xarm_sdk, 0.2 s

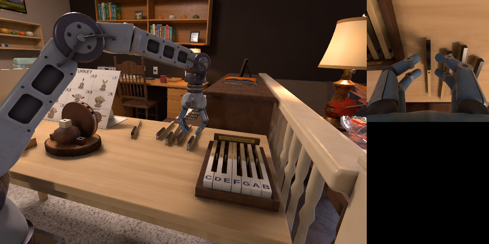R 800 -392 71, -1 1 -100, -3 100 1, 29, tips 18 -23 147, 18 23 147, -18 23 146, -18 -23 147. Camera 77 -564 344, 91 26 -31, 29 -96 3
arm.set_servo_cartesian([799.8, -392.5, 71.4, 179.6, -0.4, -178.6])
arm.set_gripper_position(198)
arm.move_thumb(18.3, -22.8, 146.6)
arm.move_index(18.4, 22.6, 146.9)
arm.move_middle(-18.4, 22.7, 146.3)
arm.move_ring(-18.4, -22.7, 146.5)

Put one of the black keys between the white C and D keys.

arm.set_servo_cartesian([801.3, -390.8, 66.4, 179.4, -0.2, -178.6])
arm.set_gripper_position(199)
arm.move_thumb(18.3, -22.9, 146.5)
arm.move_index(18.4, 22.7, 146.9)
arm.move_middle(-18.4, 23.0, 146.2)
arm.move_ring(-18.4, -23.3, 146.5)
